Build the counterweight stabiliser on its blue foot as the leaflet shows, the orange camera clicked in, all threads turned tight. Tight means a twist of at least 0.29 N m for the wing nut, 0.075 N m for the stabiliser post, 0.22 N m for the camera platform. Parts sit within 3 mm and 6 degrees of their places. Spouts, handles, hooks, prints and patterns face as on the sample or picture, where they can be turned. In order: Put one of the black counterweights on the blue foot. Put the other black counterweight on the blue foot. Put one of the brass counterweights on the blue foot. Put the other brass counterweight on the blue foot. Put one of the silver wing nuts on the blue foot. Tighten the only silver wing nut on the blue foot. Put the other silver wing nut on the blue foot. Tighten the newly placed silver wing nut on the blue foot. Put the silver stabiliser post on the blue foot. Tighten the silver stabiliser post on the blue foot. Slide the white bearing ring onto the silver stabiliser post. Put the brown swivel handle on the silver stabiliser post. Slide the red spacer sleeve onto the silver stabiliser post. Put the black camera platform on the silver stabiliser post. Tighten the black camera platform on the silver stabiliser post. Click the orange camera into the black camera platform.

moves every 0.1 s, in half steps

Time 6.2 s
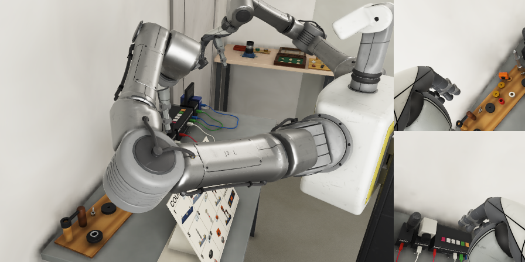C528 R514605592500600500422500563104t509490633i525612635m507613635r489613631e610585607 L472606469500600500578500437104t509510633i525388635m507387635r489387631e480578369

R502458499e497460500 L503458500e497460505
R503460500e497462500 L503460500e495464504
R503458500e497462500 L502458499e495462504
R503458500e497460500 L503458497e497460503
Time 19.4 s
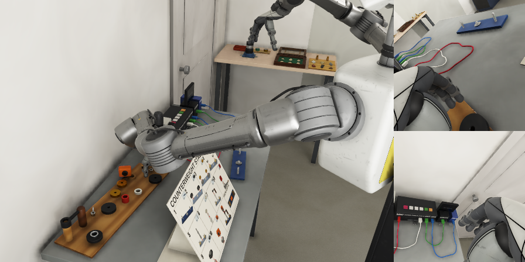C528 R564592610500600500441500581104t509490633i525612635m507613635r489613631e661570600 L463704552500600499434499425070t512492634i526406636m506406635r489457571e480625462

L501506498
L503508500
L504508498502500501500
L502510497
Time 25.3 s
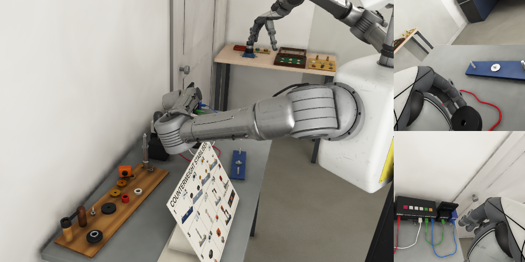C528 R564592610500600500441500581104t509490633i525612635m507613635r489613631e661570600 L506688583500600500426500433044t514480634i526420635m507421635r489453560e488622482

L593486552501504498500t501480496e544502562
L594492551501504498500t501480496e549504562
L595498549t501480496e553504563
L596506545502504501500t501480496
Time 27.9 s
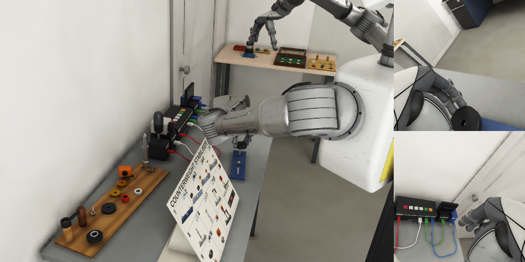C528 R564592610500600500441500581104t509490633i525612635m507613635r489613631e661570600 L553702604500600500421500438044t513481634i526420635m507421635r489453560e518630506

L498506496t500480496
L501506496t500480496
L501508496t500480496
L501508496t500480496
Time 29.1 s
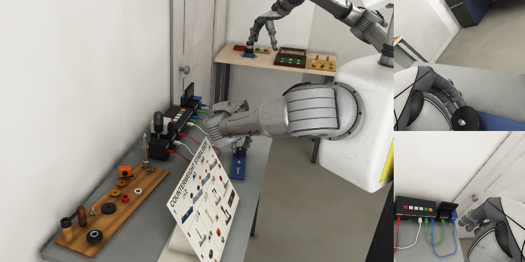C528 R564592610500600500441500581104t509490633i525612635m507613635r489613631e661570600 L552709604500600500421499438044t513481634i526420635m507421635r489453560e523632507

L501508496t500479496
L501508496t500479496
L501508496t500479496
Lt500479496
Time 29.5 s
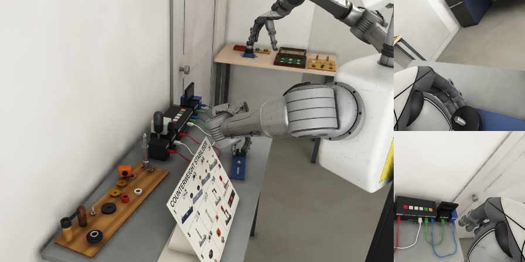C528 R564592610500600500441500581104t509490633i525612635m507613635r489613631e661570600 L552712604500600500421500438044t513481634i526420635m507421635r489453560e525633508

Lt500479496
L501496496t500479496
Lt500479496
Lt500479496
Lt500479496
Lt500479496
Lt500479496
Lt500488498i499505499m500505498
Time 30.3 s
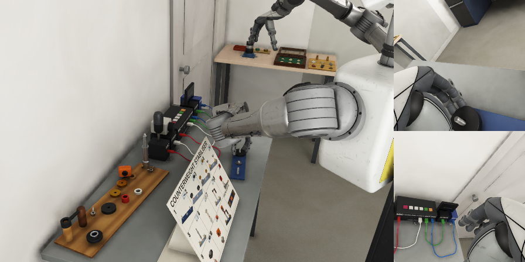C528 R564592610500600500441500581104t509490633i525612635m507613635r489613631e661570600 L552712604499600500421499438044t513481634i526420635m507421635r489453560e525633508

L498496496t500499500i500501500m500501500
L498494496t500501500i500499500m500499500
L500492497
L501490496t500500499i500499500m500499500
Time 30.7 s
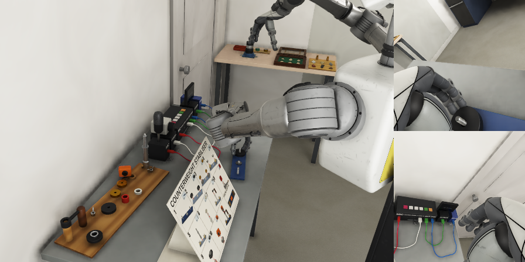C528 R564592610500600500441500581104t509490633i525612635m507613635r489613631e661570600 L552711604499600500421499438047t513483634i526419635m507420635r489453560e525632508

L501484496t500501500i500499500m500499500
L499472494t499504500i500496500m500496500
L501452496t499507500i500492500m500491500r500502505
L493438493500498500500t499508500i500489500m500489500r500501506
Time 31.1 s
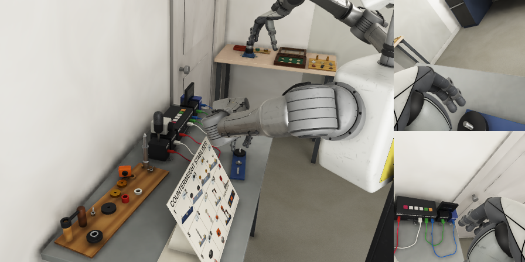C528 R564592610500600500441500581104t509490633i525612635m507613635r489613631e661570600 L552706604499600500421499438055t513487634i526415635m507415635r489454562e521631507

L481434489500492500500t499507500i500491500m500490500r500501506
L460430481500486500500r500501505
L442426471500482500500i499498500r500502504
L426426459500482500500r500501503
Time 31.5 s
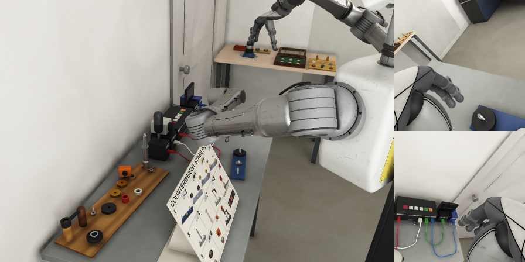C528 R564592610500600500441500580104t509490633i525612635m507613635r489613631e661570600 L543689600499600500428499430071t511493634i526406635m507405635r489456570e508628500

L417436450498482499500e425476443
L411450443500482497500r500500501e428478438
L410460437500484497500
L408468436498484499500
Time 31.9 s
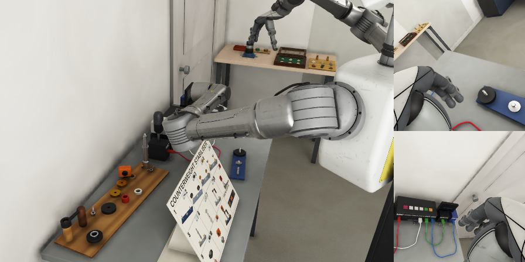C528 R564592610500600500441500580104t509490633i525612635m507613635r489613631e661570600 L524679589499600500437500422072t511494634i525406635m507405635r489456571e492624486

L408476433498486499500
L406482432500486500500
L407488430500486500500
L407492430498488499500
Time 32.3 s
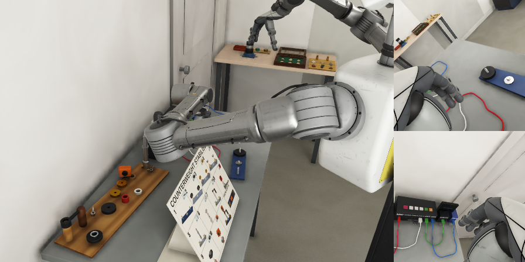C528 R564592610500600500441500580104t509490633i525612635m507613635r489613631e661570600 L505676575500600500446500416072t511494634i525406635m507405635r489456571e482621469

L410496430497488500500
L410498430499488502500
L410502430500488500500e474482434
L411504428500488500500
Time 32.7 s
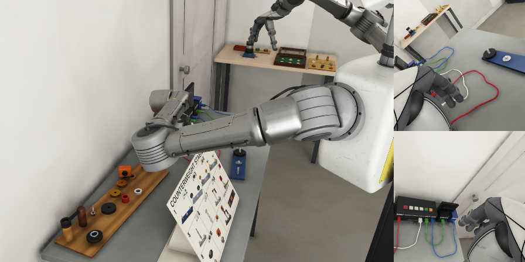C528 R564592610500600500441500581104t509490633i525612635m507613635r489613631e661570600 L486676561500600500453500412072t511494634i525406635m507405635r489456571e475618453

L411506428500488500500
L411510428498488499500
L411512428498488499500
L414516428499490502500
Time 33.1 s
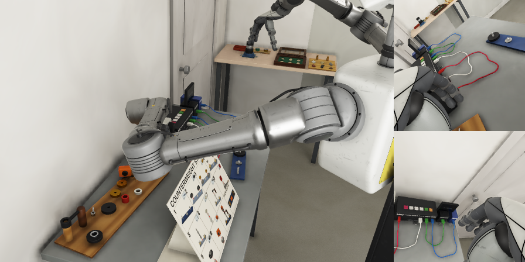C528 R564592610500600500441500581104t509490633i525612635m507613635r489613631e661571600 L467679546500600500461500408072t511494634i525406635m507405635r489456571e472616440

L415518426499490502500
L415520426500488500500
L417524427500488500500
L417528427499486502500e500496473
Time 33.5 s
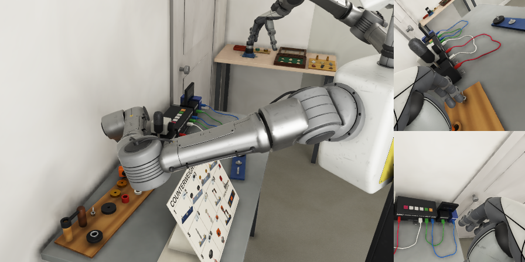C528 R564592610500600500441500581104t509490633i525612635m507613635r489613631e661571600 L449684531500600500469500405072t511494634i525406635m507405635r489456571e472615429

L419532427499486502500
L422536427500486500500
L427540427500486500500
L434546430499484502500
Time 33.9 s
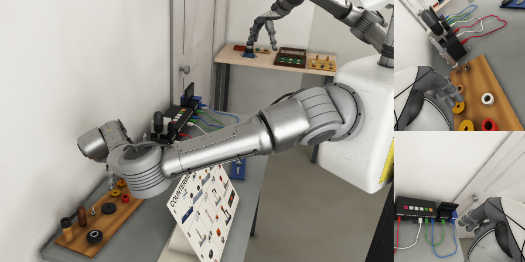C528 R564592610500600500441500581104t509490633i525612635m507613635r489613631e661571600 L432692516500600500479500402072t511494634i525406635m507405635r489456571e473616424

L450552439499482502500
L467550454499484502500
L485542469499488502500
L496526485500492503500
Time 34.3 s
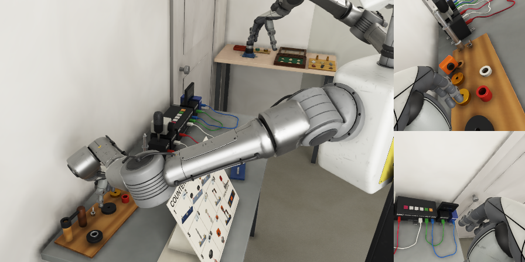C528 R564592610500600500441500581104t509490633i525612635m507613635r489613631e661571600 L425703507500600500489500401072t511494634i525406635m507405635r489456571e475620422

L503510492
hold
hold
L503498500
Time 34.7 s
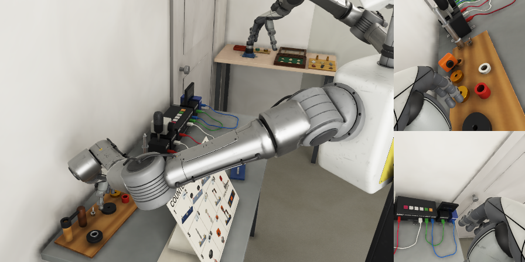C528 R564592610500600500441500581104t509490633i525612635m507613635r489613631e661571600 L425703506500600500490500400072t511494634i525406635m507405635r489456571e475621421

L504504501t501496500i500504500m500503500
L508516503t501494500i500505500m500505500
L509528501i500505500m500505500
L507534500498500499500t501495500i500505500m500505500e505518528
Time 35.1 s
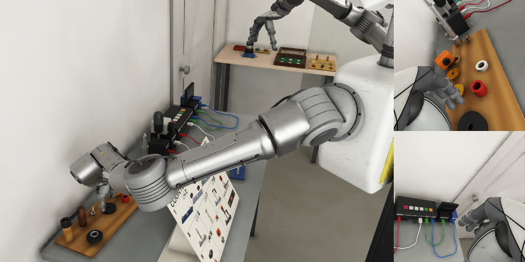C528 R564592610500600500441500581104t509490633i525612635m507613635r489613631e661571600 L426708507500600500490500400061t512488634i525411635m507410635r489456571e476623422

L504530501t501495500i500505500m500505500e505516528
L503520502i500505500m500505500e505514524
L504512501502500501500t501496500i500505500m500505500e504512515
L502504497t501496500i500505500m500505500
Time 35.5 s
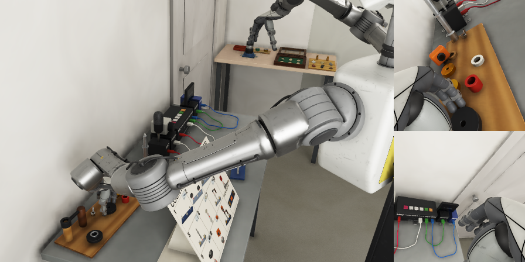C528 R564592610500600500441500580104t509490633i525612635m507613635r489613631e661570600 L426713507500600500490500400050t513483634i525417635m507417635r489456571e477625425

Li500505500m500505500
Lt500501500i500501500m500505500
Lt500500501m500501500
Lt501492499i500503499m500502499r500500499
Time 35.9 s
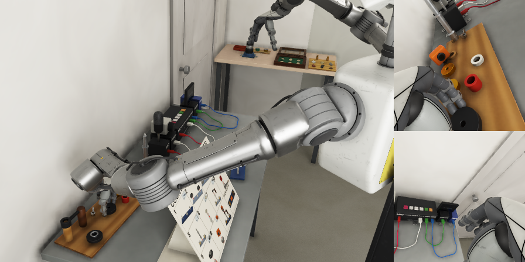C528 R564592610500600500441500581104t509490633i525612635m507613635r489613631e661571600 L426713507500600500490500400048t513484634i525419635m507420635r489456571e477625425

Lt501483498i500507499m500505499r500500497
Lt502478496i499510499m500508498
Lt501480496r500500497
Lt501479496i499512498m500510497r500500497
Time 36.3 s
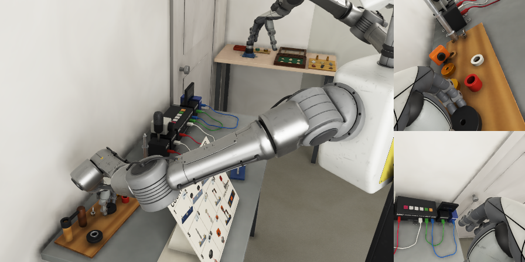C528 R564592610500600500441500581104t509490633i525612635m507613635r489613631e661571600 L426713507500600500490500400044t514480634i526419636m507420635r489456567e477625425

Lt501480496r500500497
Lt501480496r500500497
Lt501480496r500499497
Lt501479496r500499497
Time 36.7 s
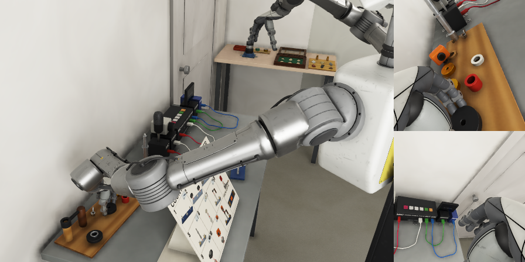C528 R564592610500600500441500581104t509490633i525612635m507613635r489613631e661571600 L426713507500600500490500400044t514480634i526420635m507421635r489456564e477625425

Lt502479496r500499497
Lt502479496r500499498
Lt502479496
L506498502t502479496r500498499
Lt502479496
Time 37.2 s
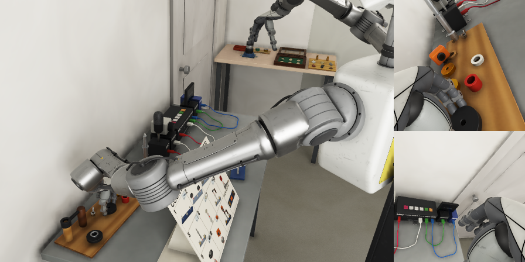C528 R564592610500600500441500581104t509490633i525612635m507613635r489613631e661571600 L426713507500600500490500400044t513480634i526420635m507421635r489454561e477625425

L506498502t502479496
Lt502479496
Lt502479496
L503496500t502479496
L503486502500502500500t502479496
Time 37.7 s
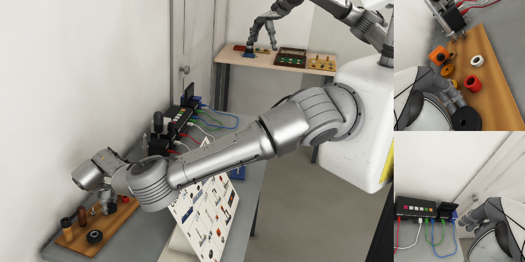C528 R564592610500600500441500581104t509490633i525612635m507613635r489613631e661571600 L427713507500600500490500400044t513480634i526420635m507421635r489453560e477626425

L504470505500506500500t502479496
L507454510500516500500t502479496
L509446514500530500500t502479496
L515446521500536500500t502479496
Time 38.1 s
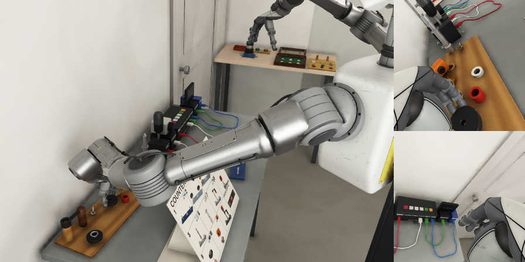C528 R564592610500600500441500581104t509490633i525612635m507613635r489613631e661571600 L428704510500600500475500403044t513480634i526420635m507421635r489453560e475622426

L521448525500538500500t502479496
L530452527500538500500t502479496
L536454529500540500500t502479496
L545454533498538499500t502479496i498512498m499509498
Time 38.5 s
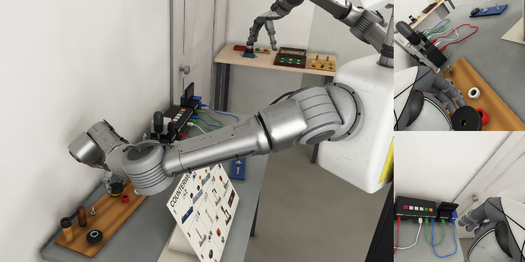C528 R564592610500600500441500581104t509490633i525612635m507613635r489613631e661571600 L433695516500600500449500414044t513480634i526420635m507421635r489453560e474619432

L551456535498538499500t502479496
L558458539500538500500t502479496m500509498e495484541
L564460541500538500500t502479496
L570462543498538499500t502479496
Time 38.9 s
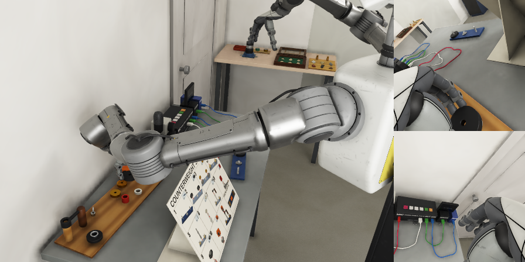C528 R564592610500600500441500581104t509490633i525612635m507613635r489613631e661570600 L445687524499600500428499431044t513480634i526420636m507421635r489453560e472616438

L576464545500538497500t502479496
L583466545501538498500t502479496
L586468548500540500500t502479496
L589472547500540500500t502479496e507496559
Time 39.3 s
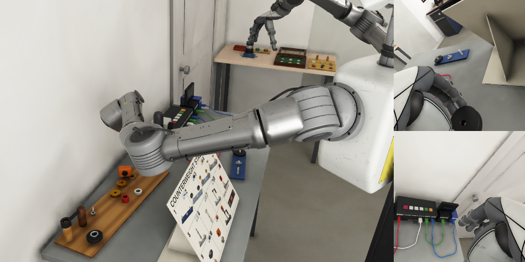C528 R564592610500600500441500581104t509490633i525612635m507613635r489613631e661570600 L462681534500600500411500454044t513480634i526420636m507421635r489453560e473616445

L591476548498538499500t502479496e510494561
L596480547498538499500t502479496
L601482548500538500500t502479496
L601486548501538498500t502479496
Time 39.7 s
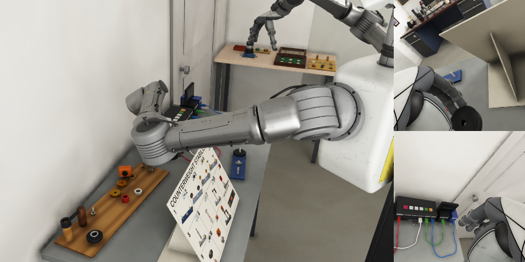C528 R564592610500600500441500581104t509490633i525612635m507613635r489613631e661570600 L482677544499600500402499480044t513480634i526420636m507421635r489453560e475616457

L599490547501538498500t502479496
L603496545500538500500t502479496
L603500545500538500500t502479496
L601506541498536499500t502479496e542506582
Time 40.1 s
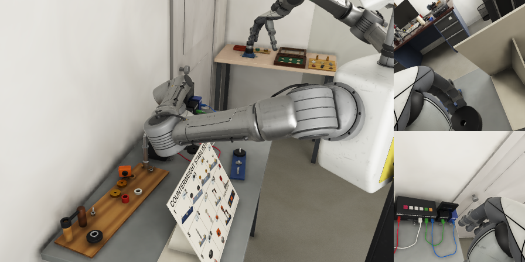C528 R564592610500600500441500581104t509490633i525612635m507613635r489613631e661570600 L503678554500600500400500508044t513480634i526420636m507421635r489453560e481618472

L600510540501536498500t502479496e545506584
L597516536500538500500t503479496e551508579
L597522530500538500500t503479496e559514579
L592528527500538500500t503479496e564514576
